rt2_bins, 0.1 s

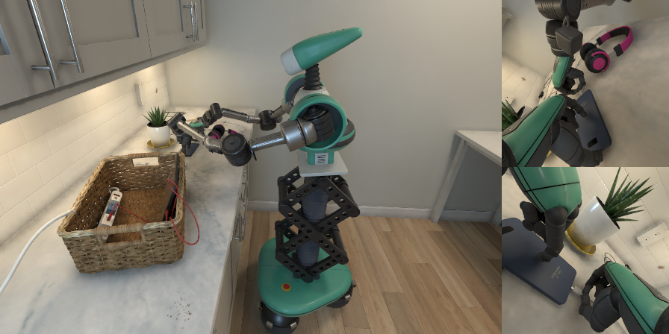R 591 -217 916, 12 -19 -97, 99 -9 14, 0, tips 16 41 108, 19 51 109, 7 45 62, -10 43 56, -22 41 51. L 596 -71 933, 15 -11 -98, 4 99 -10, 46, tips 17 -3 124, 16 -83 125, 6 -44 74, -10 -40 67, -21 -39 59. Base. Camera 211 1142 1494, 5 -88 -47, -100 -6 1

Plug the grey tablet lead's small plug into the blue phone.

0 128 128 128 128 128 128 255 128 128 128 128 128 128 128 128 128 128 128 128 128 128 128 128 128 128 128 128 128 175 128 128 128 128 128 128 128 128 128 128 128 128 128 128 128 128 128 128
